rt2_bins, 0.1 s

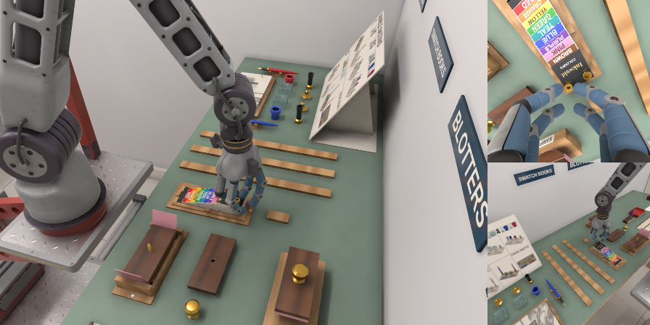R 680 100 912, 7 -3 -100, 53 85 1, 15, tips 18 -16 147, 18 15 146, -18 15 146, -18 -15 146. Base. Camera 845 -433 1498, -22 73 -65, 96 29 0

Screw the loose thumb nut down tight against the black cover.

0 128 131 128 128 128 170 225 128 128 128 128 128 128 128 128 128 128 128 128 128 128 128
